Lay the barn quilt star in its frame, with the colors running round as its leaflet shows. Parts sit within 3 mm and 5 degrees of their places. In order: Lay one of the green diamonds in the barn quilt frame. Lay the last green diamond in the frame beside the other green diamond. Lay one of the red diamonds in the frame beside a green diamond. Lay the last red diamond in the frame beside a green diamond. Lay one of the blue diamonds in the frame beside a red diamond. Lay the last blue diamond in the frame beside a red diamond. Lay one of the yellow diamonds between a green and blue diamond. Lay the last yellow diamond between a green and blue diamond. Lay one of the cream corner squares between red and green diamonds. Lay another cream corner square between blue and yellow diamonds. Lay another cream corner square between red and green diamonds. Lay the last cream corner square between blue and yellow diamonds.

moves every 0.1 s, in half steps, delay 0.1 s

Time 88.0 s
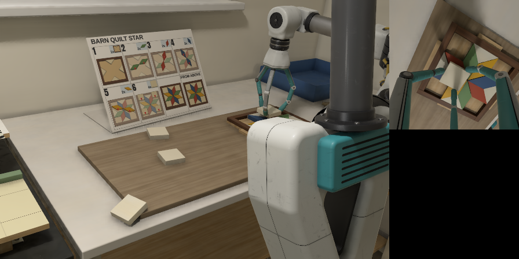C525 R571617556500600503558502419060t500467699i533519699m467519699e631549488

R544510562506498499500
R530510539
R516506519
hold
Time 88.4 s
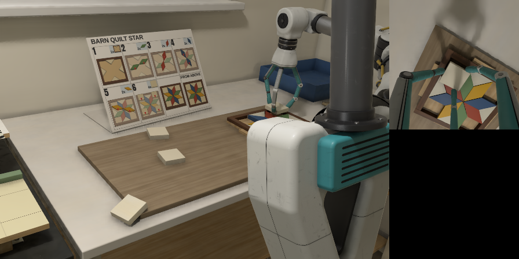C525 R578618568501600505559503419060t500467699i533519699m467519699e628550489

R502500500
R500498498
hold
hold
hold
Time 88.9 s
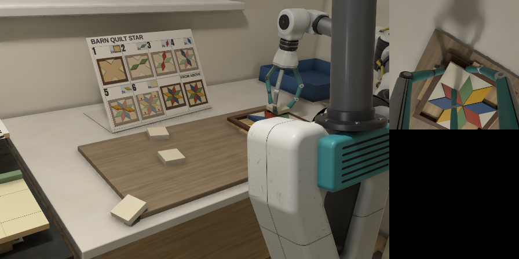C525 R580619570501600506559504419060t500467699i533519699m467519699e628550489

hold
R498496496
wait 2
R498502496
R497508494498500500500
R497510492
R497504492
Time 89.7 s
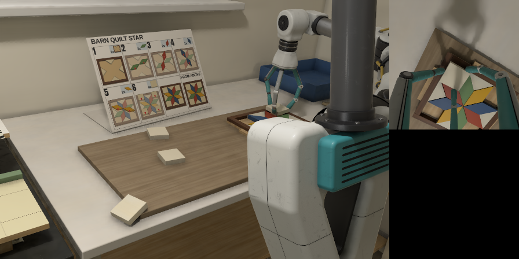C525 R579620570501600506559504419060t500467699i533519699m467519699e628551489

R497500492
R497496492498500500500
R498500498492500503500
R500504502484500504500
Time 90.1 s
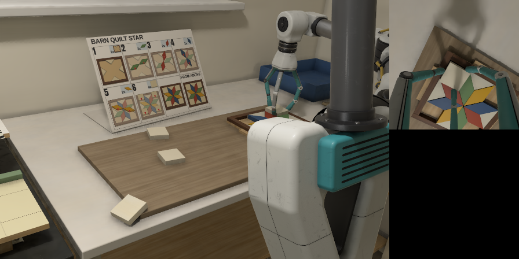C525 R579621569501600505559503419060t500467699i533519699m467519699e628551490

R500504504484500504500
hold
hold
hold
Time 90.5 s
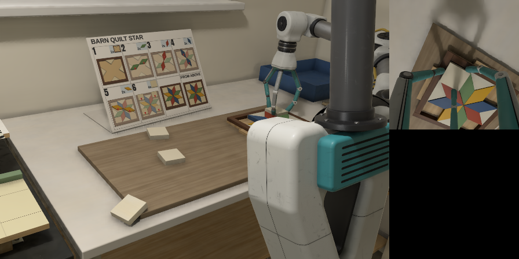C525 R579622569499600497559498419060t500467699i533519699m467519699e623552492

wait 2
R500498496t500501500i497500500m503500500
R500498496t500501500i500500501m500500501
Rt500499500i501500500m499500500
Rt500497500i501501500m499501500
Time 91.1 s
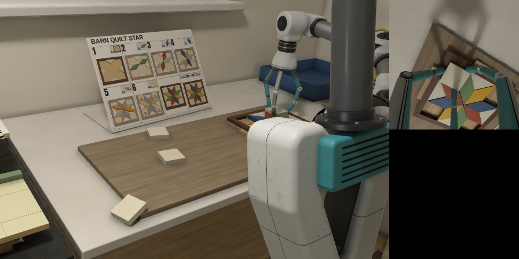C525 R579622569499600497559498419061t500468699i534520700m466519700e623552492

R500498496t500497500i502501499m498501499
R500496496t500495500i503502500m497502500
R495484494t500489500i507504500m493504500
R487470491500496500500t500487500i508505500m492505500
